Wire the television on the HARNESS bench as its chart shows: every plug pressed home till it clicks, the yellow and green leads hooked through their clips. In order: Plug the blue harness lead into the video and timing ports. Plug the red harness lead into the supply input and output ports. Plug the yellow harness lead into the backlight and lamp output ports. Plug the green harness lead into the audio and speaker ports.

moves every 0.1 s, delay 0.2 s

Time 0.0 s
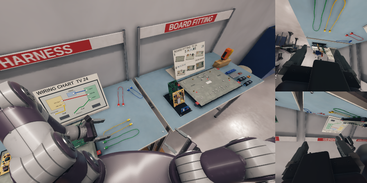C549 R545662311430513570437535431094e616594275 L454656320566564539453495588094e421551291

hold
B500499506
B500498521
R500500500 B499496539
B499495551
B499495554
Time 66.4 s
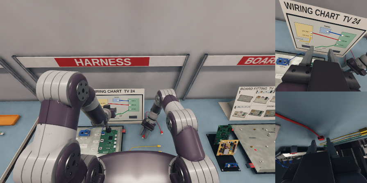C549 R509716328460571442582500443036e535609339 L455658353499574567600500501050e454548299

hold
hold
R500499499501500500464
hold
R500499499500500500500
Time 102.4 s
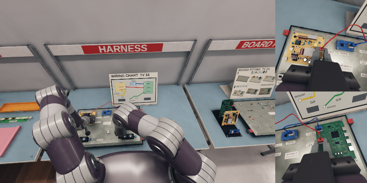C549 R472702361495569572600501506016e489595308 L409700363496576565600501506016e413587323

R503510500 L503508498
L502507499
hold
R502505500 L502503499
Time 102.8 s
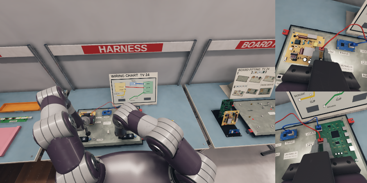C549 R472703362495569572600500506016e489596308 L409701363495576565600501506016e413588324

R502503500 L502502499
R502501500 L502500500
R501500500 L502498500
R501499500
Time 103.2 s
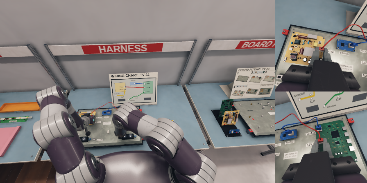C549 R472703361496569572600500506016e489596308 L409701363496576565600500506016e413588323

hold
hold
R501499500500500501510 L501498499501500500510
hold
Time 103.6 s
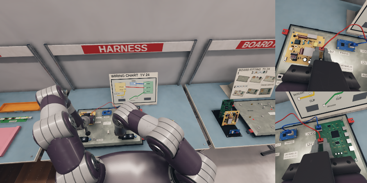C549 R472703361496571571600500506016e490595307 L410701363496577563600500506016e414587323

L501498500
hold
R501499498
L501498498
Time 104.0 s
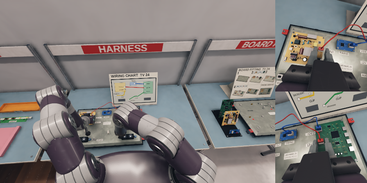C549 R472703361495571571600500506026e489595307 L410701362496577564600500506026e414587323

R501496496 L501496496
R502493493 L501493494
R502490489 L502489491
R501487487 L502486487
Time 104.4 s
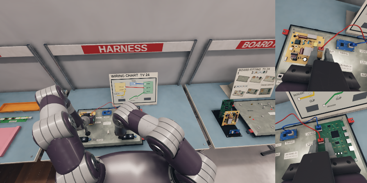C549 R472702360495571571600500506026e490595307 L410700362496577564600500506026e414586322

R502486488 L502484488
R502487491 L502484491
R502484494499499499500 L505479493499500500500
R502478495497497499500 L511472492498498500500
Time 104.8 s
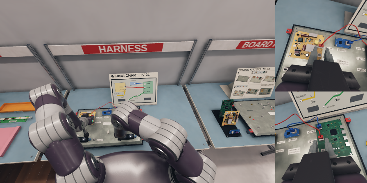C549 R473697356495571571600500506026e489589304 L410695358496577564600500506026e413581320

R507475497493493498500 L524471491497494501500
R517477501487486496500 L541476490495489501500
R526483508482481494500 L553485491494484500500
R531491514480479493500 L560493493494482499500
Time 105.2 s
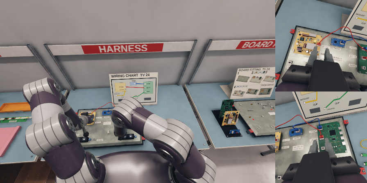C549 R474689354493574567599499511026e493580303 L415685355493578562599501510026e420570317

R534498518480478492503 L562497493494481498503
R534501520482478491500 L562499493495481495500
R534502519485478491504 L562501493496481492504
R534502517487478491500 L564502494497482490500
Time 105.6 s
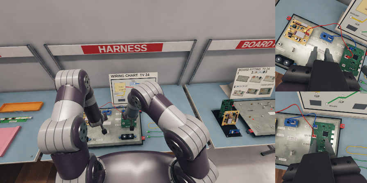C549 R484685359485590541591497540029e509569313 L437681351479583551594502534029e449563321

R536503516489478491505 L565503495497483488505
R539503516491478490500 L565505495497483485500
R540502515493479489504 L566505496497483483505
R541502514495480488500 L567506498496483480500
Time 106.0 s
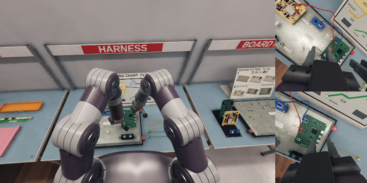C549 R499686366487598517573498568038e519568325 L463681349477588541581494559038e474561317

R542502513496480487505 L566507499495484478504
R543502512497480486500 L566507500494484476500
R543501511498481485500 L567507500493485475500
R544500509498482483500 L567507501492485474500
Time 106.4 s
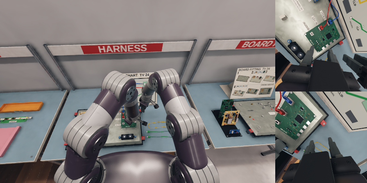C549 R516687373500600505548496588047e526572331 L490685347492594532559479578047e485563314

R546500508498483482500 L567507502490485472500
R546500508498485481500 L567506502489486471500
R546500508497486480503 L567505502488486471503
R545501508497487479500 L567505503486487470500
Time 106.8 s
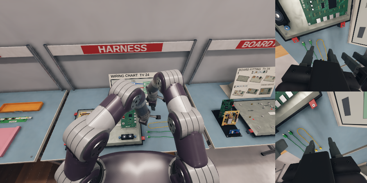C549 R536687377521598503521492598047e531575334 L518689347520596522530473591047e489570311

R543503508496488479500 L566506503485488470500
R541505508496490479500 L565507503485489471500
R534509507497492483500 L557509502488491477500
R522515505499496489500 L545513501493495485500
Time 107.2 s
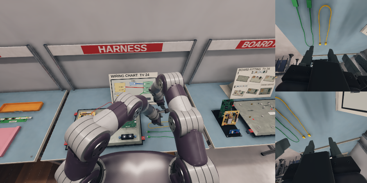C549 R555688381547588504499496600050e534581337 L547692348553584511502486599050e491586311

R512516503500498494500 L531516500497498492500
R504513500 L518517501
R499508499 L508514501
R497504499 L501509501
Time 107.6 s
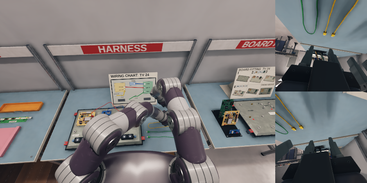C549 R567693383561579505492501600050e535591340 L567698348569572506491500600050e496602312

L498506501
L498505500
L498504500
L499502500
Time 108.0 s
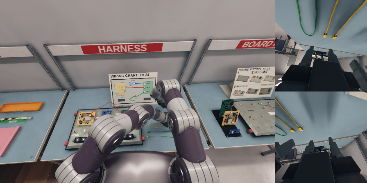C549 R567696383561579505491500600050e535594340 L569703348570571506491500600050e498608313

hold
hold
hold
hold
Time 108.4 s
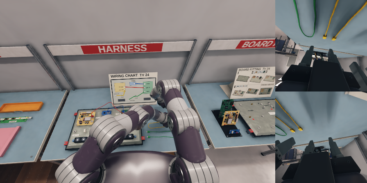C549 R567696383561579505491500600050e535594340 L569704349570571506491500600050e498610313

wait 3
L498499498
R498498498 L497500498
L497500499
R498498498 L498499499
hold
hold
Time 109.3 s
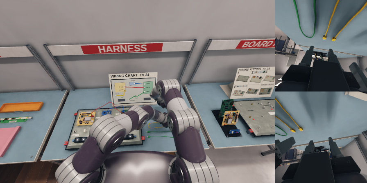C549 R566696383561579506491500600050e535593340 L569705349570571506491500600050e498610313

R499499499 L500503500500500500493
L502507501500500500477
L504514503
L506520504
L506522504
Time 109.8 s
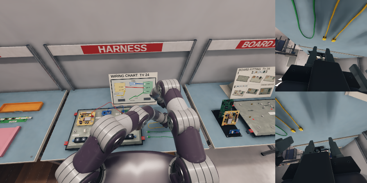C549 R566696383561579505491500600050e535593340 L569706349570571506491500600027e498611313

L505519503500499500500
L503514502
L502510500
L501506499
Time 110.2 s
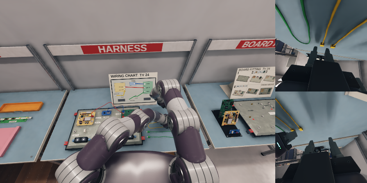C549 R566696383561579506491500600050e535593340 L572715351570571506491500600027e500621314

L500503499
hold
hold
L499499499500500500472
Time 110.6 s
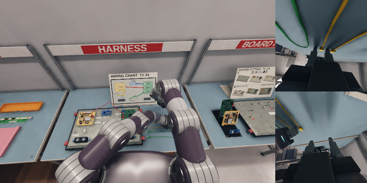C549 R566696383561579506491500600050e535593340 L573718351570571506491500600027e500625314

hold
hold
hold
hold
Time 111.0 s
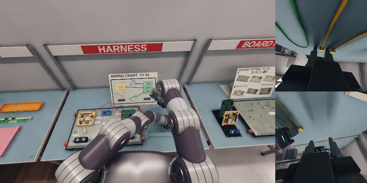C549 R566696383561579505491500600050e535593340 L573719351570571506491500600027e500626314

hold
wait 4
L498494496
R499499498 L496489491
R500501493501499499500 L493484482
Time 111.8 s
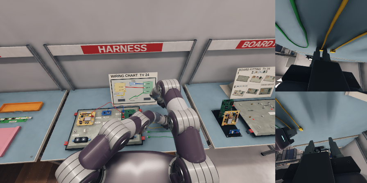C549 R566696383561579505491500600050e535593340 L573718351570571506491500600012e500626314

R501504485501497498500 L489483471500500501500
R502508473501495496500 L486487462500500502500
R503512462501494494500 L484493456500501503500
R504515458501493494500 L483497456499501503500
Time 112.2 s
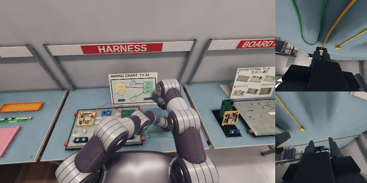C549 R567697379562578508488499599050e534593339 L570712343569572508490499599012e499617310

R504515460500493494500 L485499460499501503500
R503511469500495495500 L489499471
R502507479500497497500 L493499481500500502500
R500502490 L496499490
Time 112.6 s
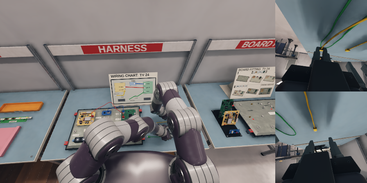C549 R569704363568572515478500598050e532594337 L563711326566575507490499600012e497610301

hold
R499499498500500499500
hold
hold
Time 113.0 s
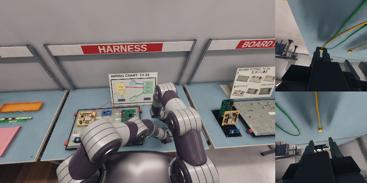C549 R569705360568571517476500597050e531596336 L562711323565576507490499600012e496608297

hold
R501502500500501500493
R503507501500503500477
R506513502500505500500
R508518502500507500500
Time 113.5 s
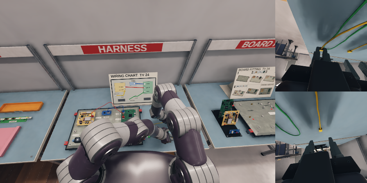C549 R569705360569571516477500597045e530597337 L562711323565576507490499600012e496608297

R508519502500506500500
R507517501501504500500
R504512501501502500500
R502509500
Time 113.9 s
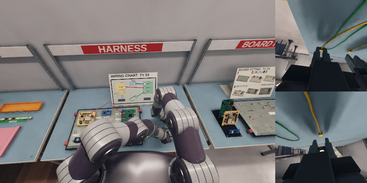C549 R572713361570570510485501599027e533605338 L562711323565576507490499600012e496608297

R500506499
R500503499
hold
hold
